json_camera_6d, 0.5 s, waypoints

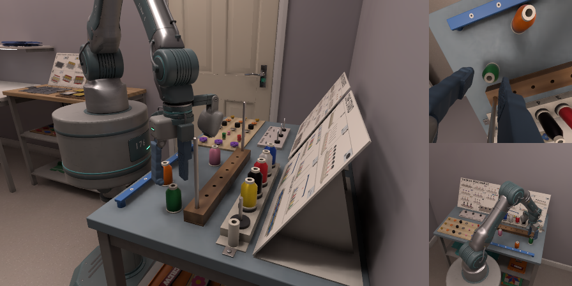R -80 75 640, 0 93 37, 84 -20 50, 49. Base. Camera 395, 1 -93 -37
{"arm": {"position": [-0.080, 0.075, 0.640], "rotation": [-0.539, -0.307, 0.784, 0.842, -0.198, 0.501], "gripper": 0.049}, "base": [0.000, 0.000, 0.000]}

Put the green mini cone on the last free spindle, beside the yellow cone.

{"arm": {"position": [-0.084, 0.129, 0.657], "rotation": [-0.532, -0.318, 0.785, 0.847, -0.195, 0.494], "gripper": 0.049}, "base": [0.000, 0.000, 0.000]}
